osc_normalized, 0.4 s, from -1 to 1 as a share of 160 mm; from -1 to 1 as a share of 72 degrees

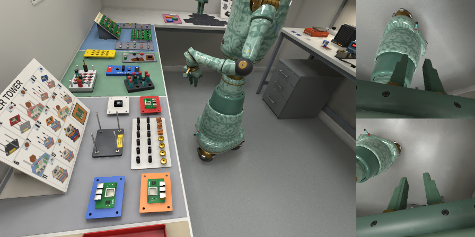R 288 -391 1121, -1 0 -100, 50 -87 0, 28. L 326 230 841, -19 -20 -96, 73 -68 0, 28. Base. Camera 460 1333 1488, -4 -76 -65, -100 -2 9

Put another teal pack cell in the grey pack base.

[0.000, 0.000, 0.000, 0.000, 0.000, 0.000, 0.49, -0.081, -0.078, -0.564, -0.100, 0.101, 0.013, 0.49, 0.000, 0.000, 0.000]
